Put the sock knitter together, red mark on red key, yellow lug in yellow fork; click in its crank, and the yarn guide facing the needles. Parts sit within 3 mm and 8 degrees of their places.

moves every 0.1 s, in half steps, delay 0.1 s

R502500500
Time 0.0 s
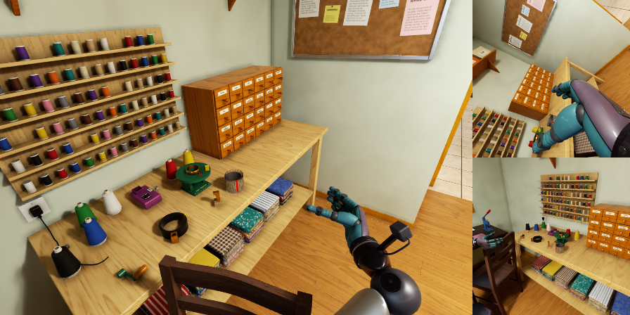C529 R548604369432487572571514569096t515488623i521606624m504606625r487607622l472604602e492650279

Rt500499499i500502499
Rt500492497i500509496m500505498r500503499
Rt500484491i500516490m500514492r500510495l499505497
Rt500480487i500521486m500519487r500517489l499510493
Rt498483487i500517487m500518486r500518487l498517485
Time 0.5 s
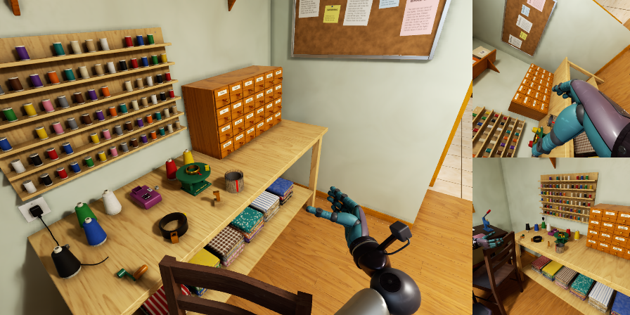C529 R548604369432487572571514569096t515477618i521616619m504615621r487613619l471607601e492650279

Rt500491492i500511491m500512490r500511491l499513488
Rt500496495i500505495r500509492
Rl500505495
Ri500500499r500503497l499504495
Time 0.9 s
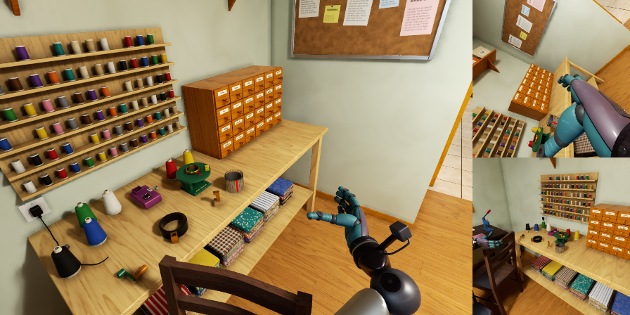C529 R548604369432487572571514569096t515464607i521630607m504630608r487630605l470621588e492650279

R502496498l499504495
R502488498e500490500
R502478498e498480498
R502466500e500466500
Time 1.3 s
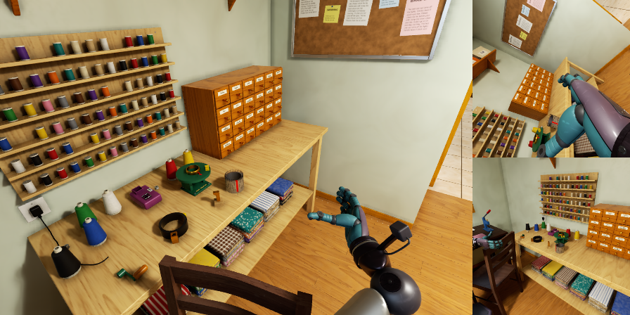C529 R548603369432487572571514570096t515464606i521630607m504631608r487631604l469625583e492649279

R504454501e498452498
R504440501e500440502
R504430501e500432502
R502422500e500426500
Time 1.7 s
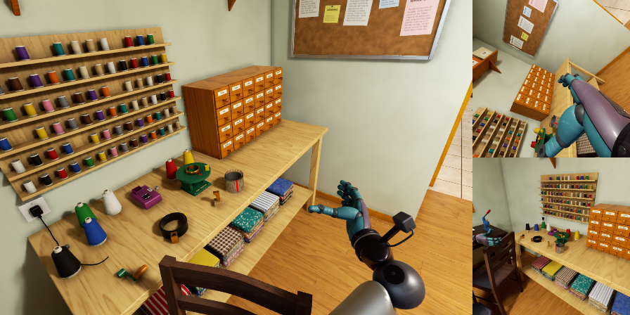C529 R548596369432487572571514570096t515464606i521630607m504631608r487631604l469625583e492641279

R502424500e500428500
R502428498e500432500
R502434498e500438500
R502444500e500446500
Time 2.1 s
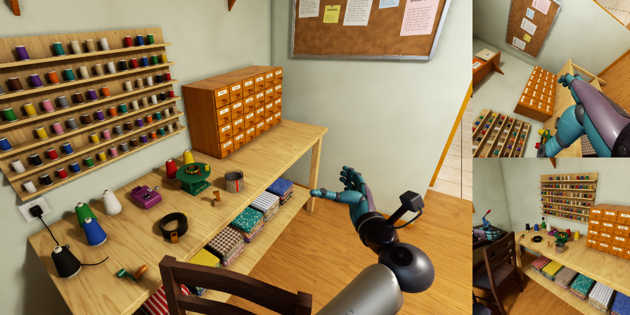C529 R548585369432487572571514569096t515464606i521630607m504631608r487631604l469625583e493630279

R502448500e500448500
R504446501e500448502
R504444499e500444500
R504444499e500444500
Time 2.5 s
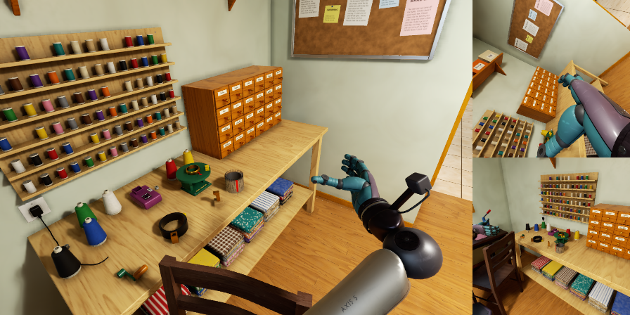C529 R548576369432487572571514570096t515464606i521630607m504631608r487631604l469625583e493622279

R502442500e500444500
R502440500e500442500
R502440500e500442500
R504440501e500440500
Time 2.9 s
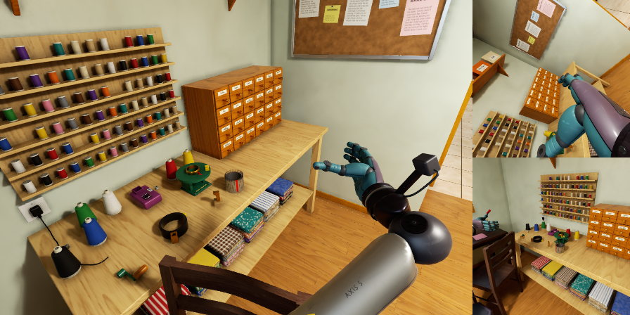C529 R548566369432487572571514570096t515464606i521630607m504631608r487631604l469625583e493613279

R504442499e500442500
R502442500e500442500
R502440500e500442500
R502438500e498440498
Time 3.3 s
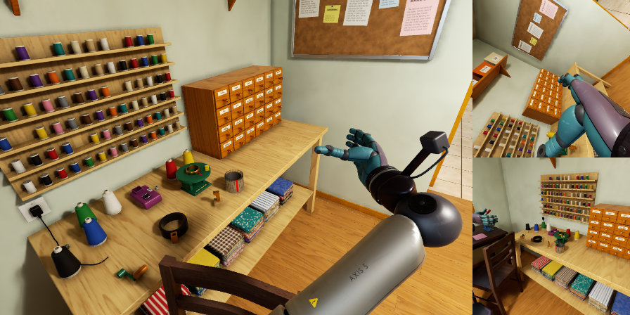C529 R548558369432487572571514570096t515464606i521630607m504631608r487631604l469625583e493604279

R502436498e500440500
R504442499e500440500
R504450499e498448498
R504462501e498460498
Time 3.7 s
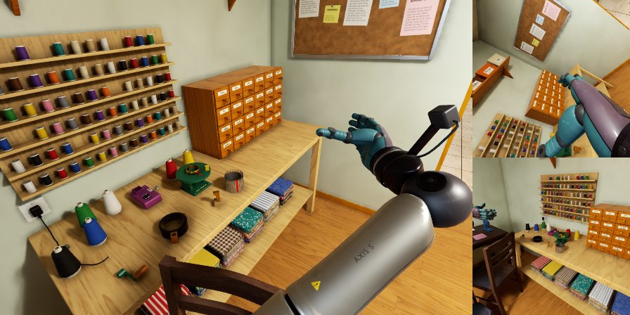C529 R548549369432487572571514570096t515464606i521630607m504631608r487631604l469625583e493595279

R502476500e500474498
hold
hold
hold
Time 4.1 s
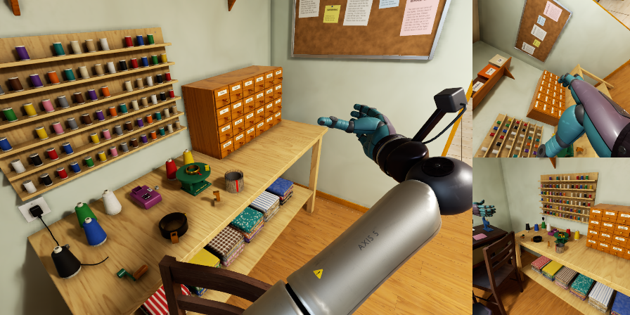C529 R548545369432487572571514570096t515464606i521630607m504631608r487631604l469625583e492591279

hold
hold
B501495500
B502487500
B504476500
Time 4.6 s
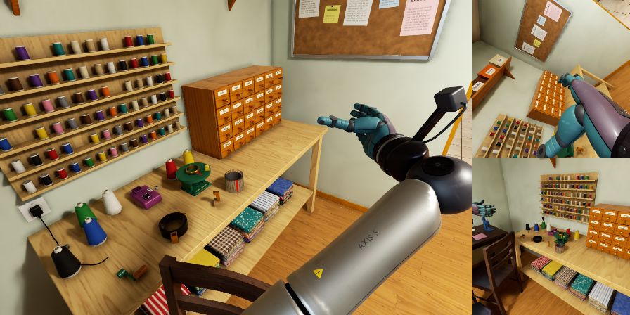C529 R549545370432487572571514570096t515464606i521630607m504631608r487631604l469625583e493591281

B505467500
B506459500
B507452499
B509445499
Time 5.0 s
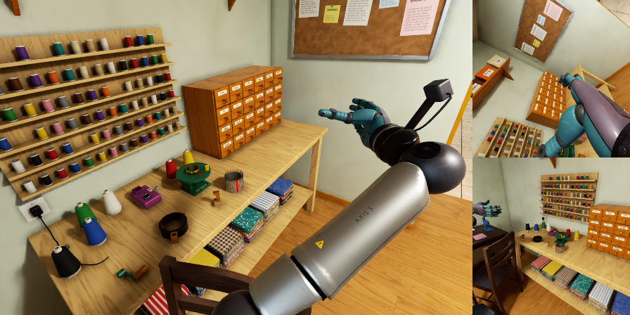C529 R555545386432487572571514569096t515464606i521630607m504631608r487631604l469625583e499591297

B510440500
B510435500
B510432500
B511429499
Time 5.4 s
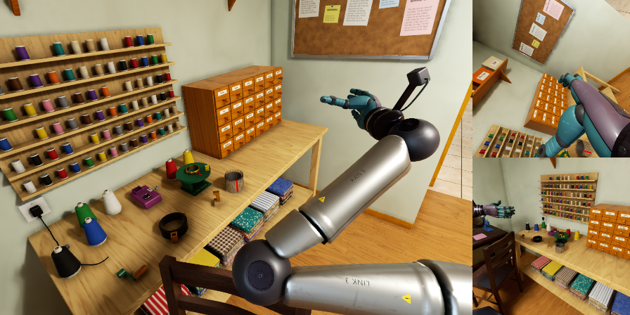C529 R563545411432487572571514569096t515464606i521630607m504631608r487631604l469625583e508591322

B511428499
B511428499
B511429500
B511431500
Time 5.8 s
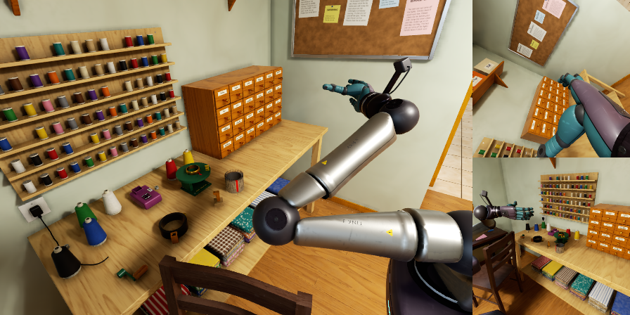C529 R573545437432487572571514569096t515464606i521630607m504631608r487631604l469625583e518591351

B510435500
B509441500
B508447500
B508453499
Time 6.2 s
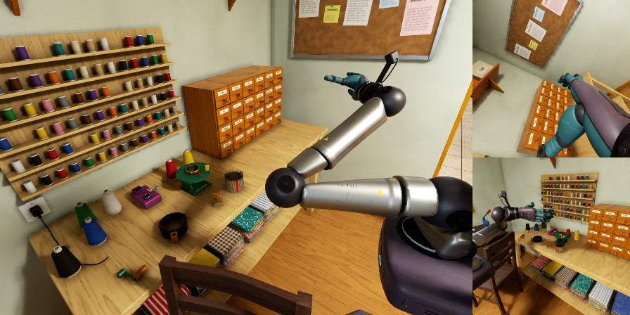C529 R582545462432487572571514569096t515464606i521630607m504631608r487631604l469625583e526591375

B507461499
B505469500
B503478500
B502487500
